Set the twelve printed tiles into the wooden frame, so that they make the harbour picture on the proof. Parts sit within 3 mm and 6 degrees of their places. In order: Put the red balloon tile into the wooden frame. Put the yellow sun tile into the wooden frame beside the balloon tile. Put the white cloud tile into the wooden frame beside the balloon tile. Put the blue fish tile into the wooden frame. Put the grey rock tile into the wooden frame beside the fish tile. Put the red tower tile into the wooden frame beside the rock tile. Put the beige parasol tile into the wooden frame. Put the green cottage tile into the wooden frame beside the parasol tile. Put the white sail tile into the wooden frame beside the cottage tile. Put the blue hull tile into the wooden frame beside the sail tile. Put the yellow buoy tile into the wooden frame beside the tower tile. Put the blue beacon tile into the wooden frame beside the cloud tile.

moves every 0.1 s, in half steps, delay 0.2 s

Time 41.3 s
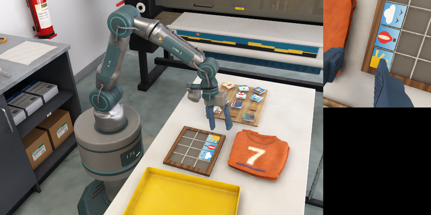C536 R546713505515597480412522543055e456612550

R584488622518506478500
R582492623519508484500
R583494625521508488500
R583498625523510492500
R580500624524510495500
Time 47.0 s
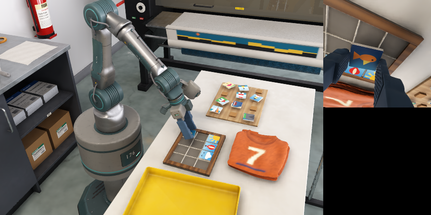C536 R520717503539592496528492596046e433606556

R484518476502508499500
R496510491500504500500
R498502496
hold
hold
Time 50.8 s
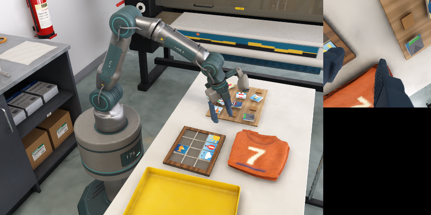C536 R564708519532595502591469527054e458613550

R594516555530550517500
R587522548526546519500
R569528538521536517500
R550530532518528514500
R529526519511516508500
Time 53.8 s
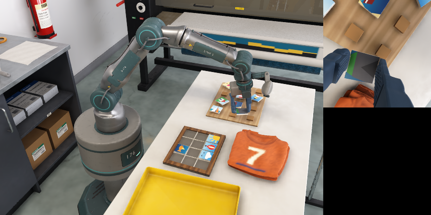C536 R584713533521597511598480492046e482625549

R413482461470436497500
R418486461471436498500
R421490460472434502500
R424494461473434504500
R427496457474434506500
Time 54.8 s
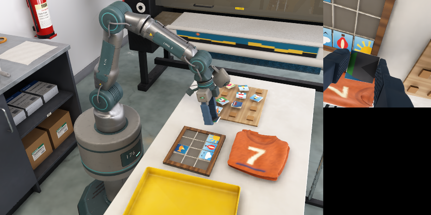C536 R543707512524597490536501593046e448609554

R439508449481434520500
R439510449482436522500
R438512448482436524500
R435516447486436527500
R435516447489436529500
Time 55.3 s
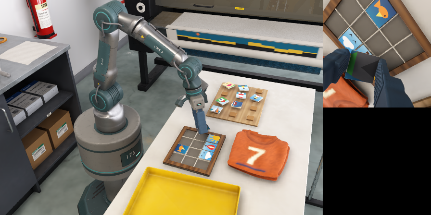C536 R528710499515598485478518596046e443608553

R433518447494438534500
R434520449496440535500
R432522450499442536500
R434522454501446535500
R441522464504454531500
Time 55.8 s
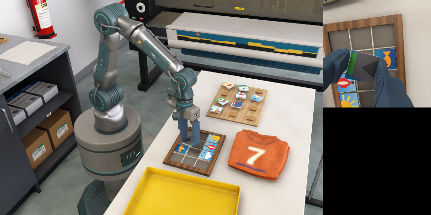C536 R513715487500599483431512571046e444609549

R451522472506466526500
R467520482504478518500
R481514487503488512500
R490508498501494506500
hold
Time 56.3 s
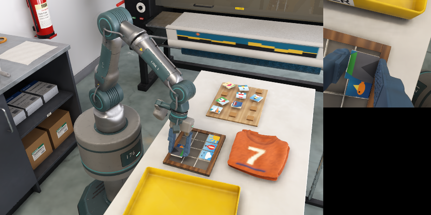C536 R500721478483597484410491542046e448611543

R499498503
hold
hold
R496506502
R496516500
R496520500
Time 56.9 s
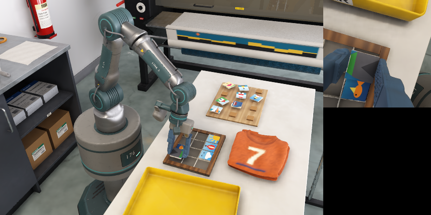C536 R499722478481597484409488540046e449612542

R497516499
R498508501
R498504501499500498510
R498500501499500498508
hold
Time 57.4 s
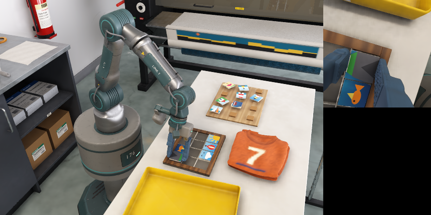C536 R498726477481597484409488540046e451612541

hold
hold
hold
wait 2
R500488504500502500500
R504476509498502496500
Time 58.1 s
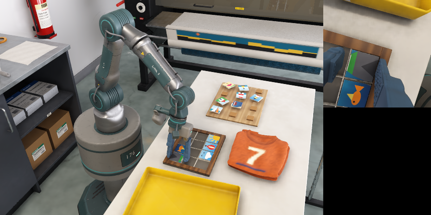C536 R498727477481597484409489540054e450612541

R516462525495506489500
R531456543492510479500
R553454566492518468500
R570458582493522461500
R581466597496526460500
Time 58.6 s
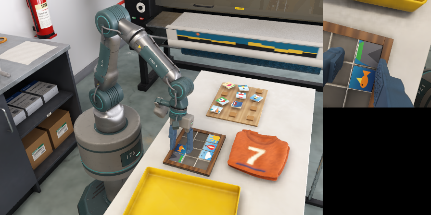C536 R503719483490598481411500545054e446610546

R587472605503528459500
R590478610508530461500
R591482614512530464500
R591486614518532467500
R591490614520532473500
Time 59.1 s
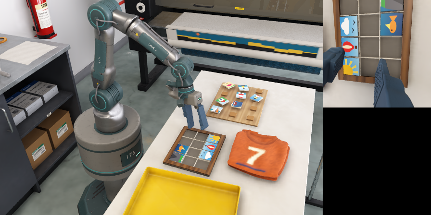C536 R524712508517596479429527565054e437607558

R591494614522534476500
R592494616524534480500
R589496615525536484500
R589498613526538485500
R590502612525540488500
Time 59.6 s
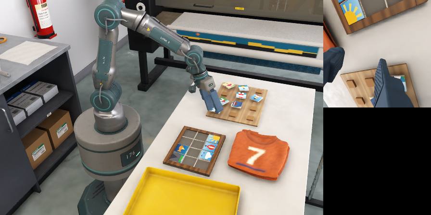C536 R547710536531594486458527587054e442607561

R590504612526540490500
R590506612526540490500
R588508611527542492500
R586512608527542492500
R583514600526540494500
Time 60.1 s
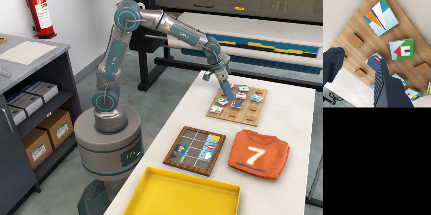C536 R568711561536593493489511599054e458612565

R570518584522534494500
R558518566518528496500
R537518542512518497500
R522516523507510497500
R509508509
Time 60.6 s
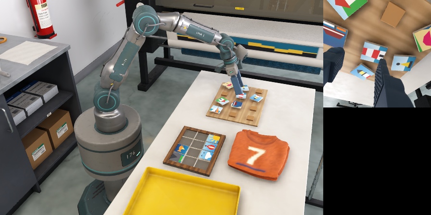C536 R589716586538592499523491597054e475620572

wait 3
R497498499
hold
R495498498
hold
hold
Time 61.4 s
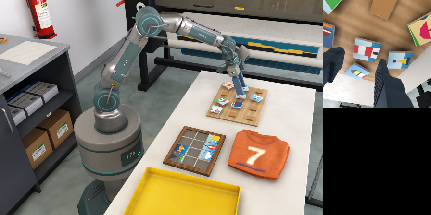C536 R591718587539592500526489596054e478622574

hold
R503510501
R507524501
R510532502
R507526501
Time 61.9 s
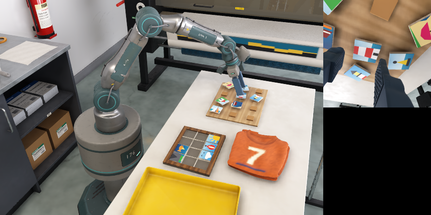C536 R591718587539592500526489596054e478622574

R503516496
R500508496500500500489
R498502496
hold
hold
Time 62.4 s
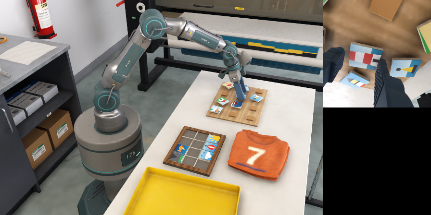C536 R593725587539592500526489596049e482625574

R497496499
R496488497500500500496
R492476493500498500500
R482464475498492501500
R469458457495484504500
R452458432492474506500
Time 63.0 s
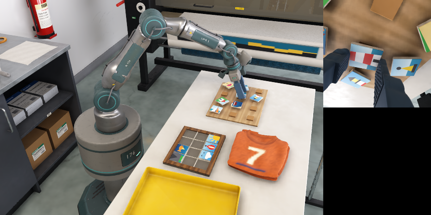C536 R593723586539592500525489596046e481624574

R438462416489466505500
R429470401486462504500
R426476395484462503500
R426482394482462504500
R425488392482464504500
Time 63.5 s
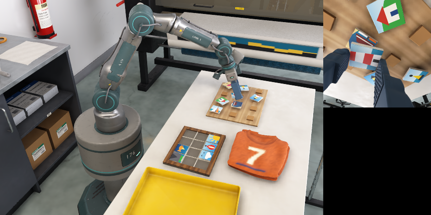C536 R582715572536593502506496600046e470617566

R424490390480464505500
R424494390480464505500
R424496390481466507500
R424498390482466509500
R424500390485466509500
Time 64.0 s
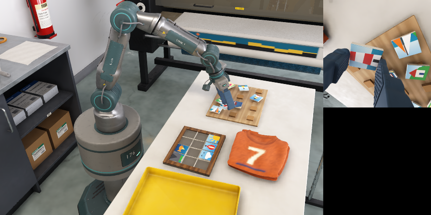C536 R562712542533594499470512595046e455611559

R422502391487466510500
R423504393490468511500
R423506393493468514500
R424508394499468516500
R424510394506466517500
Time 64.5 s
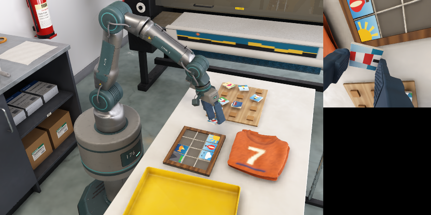C536 R543712515528596498442518580046e447609553

R424512399514466516500
R425514403520466515500
R429516410527468514500
R436518420531470510500
R448520436529474506500
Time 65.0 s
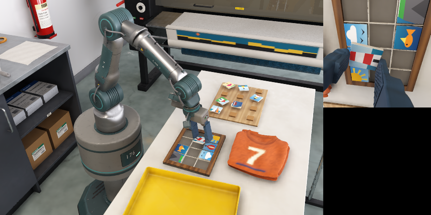C536 R525715492516598510422507562046e450612540

R461518454526480503500
R475516474516488501500
R486514489511494499500
R495508498
R498502501501498502500
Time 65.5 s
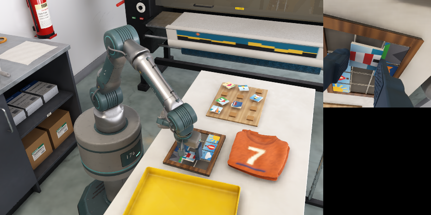C536 R512720475506593537409490541046e456621521

hold
hold
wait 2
R500498504
R501498506
hold
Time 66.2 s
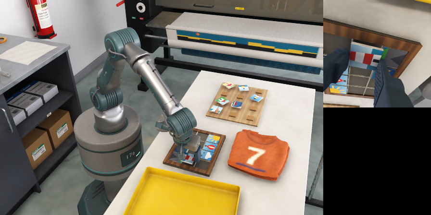C536 R511722474505592539409488540046e457622519

hold
hold
R502506504
R501514506
R502518508500498500500
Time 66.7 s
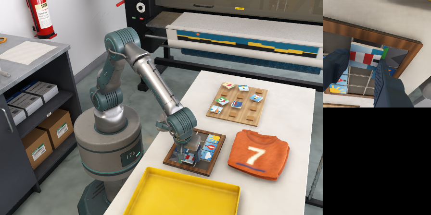C536 R511722475505592539409488540046e457622520

R501514506
R501508506
R498504505499500498510
R499500503499500498508
R498498501
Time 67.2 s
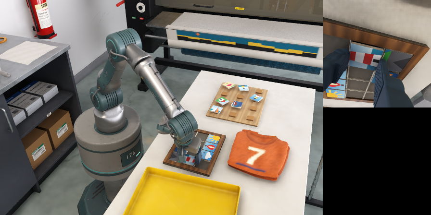C536 R512726476505592539409488539046e458623519

hold
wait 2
R500488504498502501500
R502478510496504502500
R508466523490510502500
R516460539482516504500
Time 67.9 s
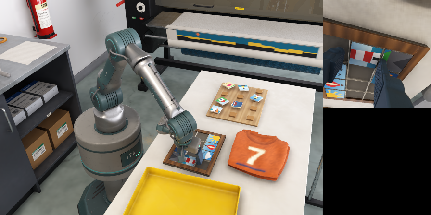C536 R512725476505592538409489539054e457623520

R527458558473524504500
R537462573470532501500
R544468588470538497500
R547472595473542495500
R551478600478544491500
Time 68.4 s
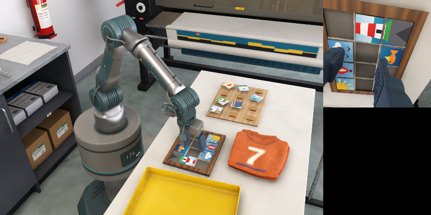C536 R517717487508597521417494555054e452614535

R554482601485544487500
R553484603491542486500
R551486604498542486500
R553488608504544485500
R554490610508544485500
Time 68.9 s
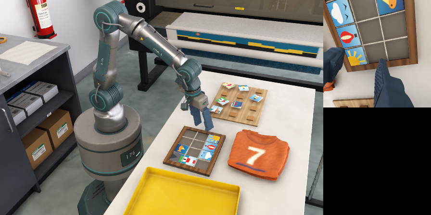C536 R529712509517599500440511580054e443608554

R554492610512544488500
R554494610515544489500
R555496611518544491500
R555498611519544493500
R554498610518544496500
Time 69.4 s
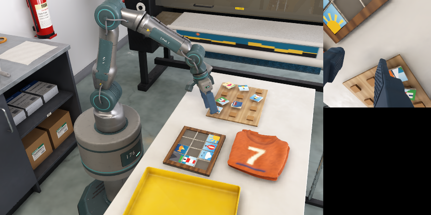C536 R545710539527596494480511597054e443608560

R554500610518546496500
R554502610517548499500
R553504608517548499500
R552504606513548500500
R550506602512550501500
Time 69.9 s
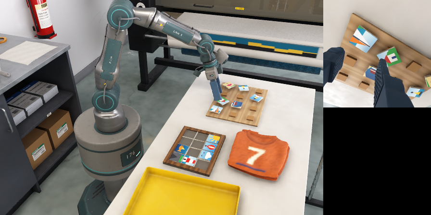C536 R557710564529596496516499599054e453610566

R552508601509550500500
R551510600505552497500
R550510596500550496500
R546512589499548494500
R539516574497542493500
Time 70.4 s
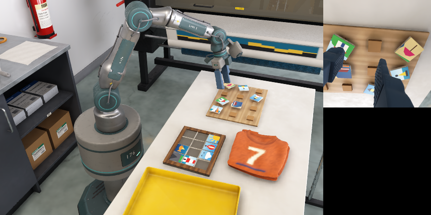C536 R573712593526596492560491579054e469617576

R531516556497534493500
R522516536497522493500
R513512518499512494500
R503506507
R498500501500502500500
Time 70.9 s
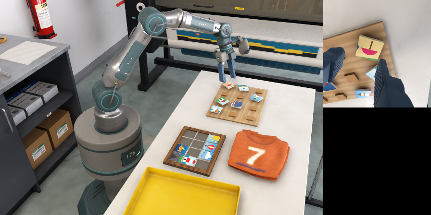C536 R583717610525595481582489556054e481628589

R497498499
R497498499500500500500
hold
R497496499
hold
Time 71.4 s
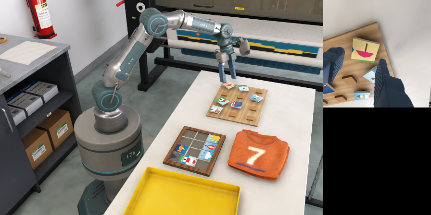C536 R583718611525595480584489554054e483629590

hold
R496496497
hold
hold
hold
R499512498
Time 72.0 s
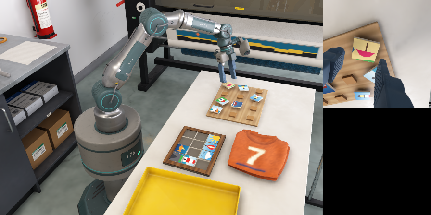C536 R583718610526594480584489554054e482628589

R501526497
R502532495
R502524495
R497516495
R496510497500498500489
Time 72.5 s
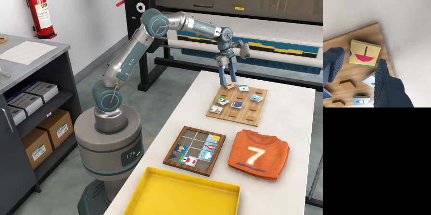C536 R584723610526595480584489554054e484630590

R495504498
hold
hold
R497496499
R496488497502500499496
